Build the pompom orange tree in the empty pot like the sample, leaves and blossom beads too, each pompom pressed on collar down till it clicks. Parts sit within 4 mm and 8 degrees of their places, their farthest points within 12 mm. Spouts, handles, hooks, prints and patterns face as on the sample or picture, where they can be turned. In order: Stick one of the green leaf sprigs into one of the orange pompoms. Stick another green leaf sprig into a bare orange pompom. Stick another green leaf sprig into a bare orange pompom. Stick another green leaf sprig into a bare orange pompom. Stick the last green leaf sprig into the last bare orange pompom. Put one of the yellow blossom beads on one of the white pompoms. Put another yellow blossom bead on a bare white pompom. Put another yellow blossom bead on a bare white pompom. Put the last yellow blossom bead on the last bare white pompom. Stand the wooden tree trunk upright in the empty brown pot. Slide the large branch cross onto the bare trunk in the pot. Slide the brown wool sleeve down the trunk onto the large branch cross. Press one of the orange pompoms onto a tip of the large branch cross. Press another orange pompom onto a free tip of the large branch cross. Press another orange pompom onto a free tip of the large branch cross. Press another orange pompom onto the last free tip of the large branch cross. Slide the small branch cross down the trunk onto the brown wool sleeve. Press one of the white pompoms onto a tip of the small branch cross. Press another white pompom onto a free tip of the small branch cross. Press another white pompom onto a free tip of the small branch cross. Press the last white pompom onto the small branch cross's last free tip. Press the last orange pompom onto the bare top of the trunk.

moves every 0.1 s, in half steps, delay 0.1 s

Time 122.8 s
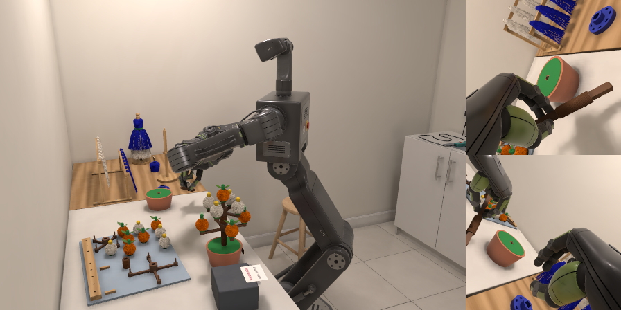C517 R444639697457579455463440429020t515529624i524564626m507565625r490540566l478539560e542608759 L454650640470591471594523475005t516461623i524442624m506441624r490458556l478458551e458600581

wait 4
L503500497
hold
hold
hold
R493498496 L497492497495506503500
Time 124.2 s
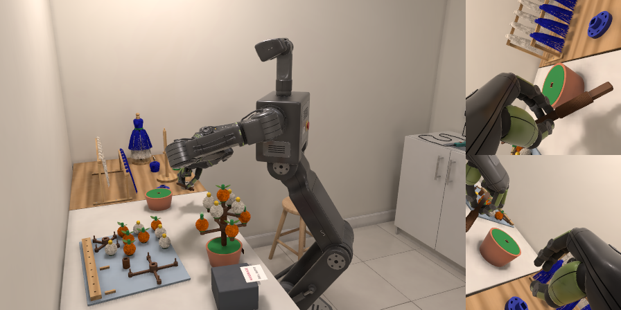C517 R438639696457578455461439431020t515529624i524564626m507565625r490540566l478539560e538608757 L452647640461586468589526462005t516461623i524442624m506441624r490458556l478458551e456596581

R469496490497502500500 L482468503482528518500
R472498489500504500500 L482468503482528518500
R478498492 L482468503482526518500
R487498494500502500500 L480468502482526518500
R494498498 L480470502482524518500
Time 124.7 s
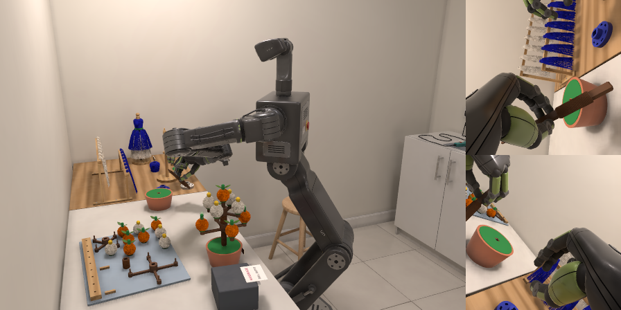C517 R430639693456578455460439432020t515529624i524564626m507565625r490540566l478539560e530609753 L445639641439572467571531436005t516461623i524442624m506441624r490458556l478458551e454586582

L480472502482522518500e496458499
L480474502483520520500e496458502
L480476502483520520500
L480480502482518518500
L479482503482516518500e501486496
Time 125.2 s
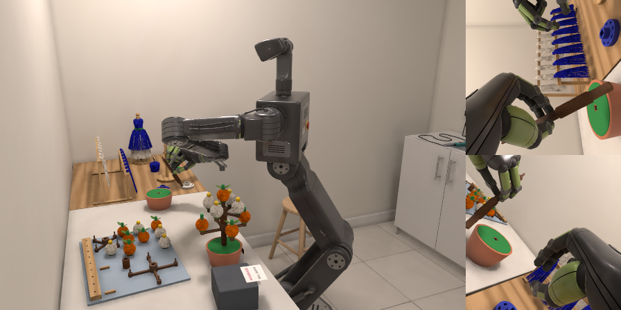C517 R430639693456578455460439432020t515529624i524564626m507565625r490540566l478539560e530609752 L439632642421554470551529419005t516461623i524442624m506441624r490458556l478458551e453575582

L479486503483514520500e500500487
L479490500483514520500e503512481
L479492500482512518500e503514481
L480496502482510518500e501516483
L480500502483510517500e503518484
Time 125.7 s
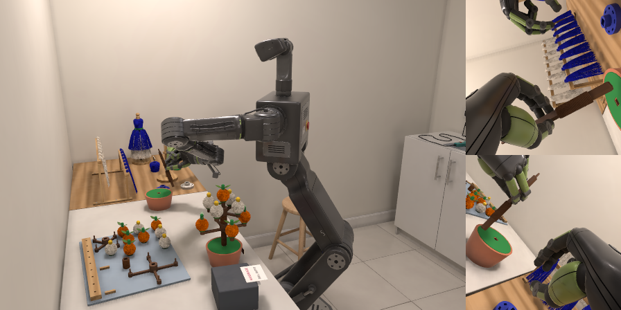C517 R430639693456578455460439432020t515529624i524564626m507565625r490540566l478539560e530609753 L432628643410534473535521409005t516461623i524442624m506441624r490458556l478458551e453575579

L479506500482510518500e503520487
L475510502477508520500e503526487
L472512502476508522500e506534484
L477512502480508517500e506530487
L484508500485506511500e504516493
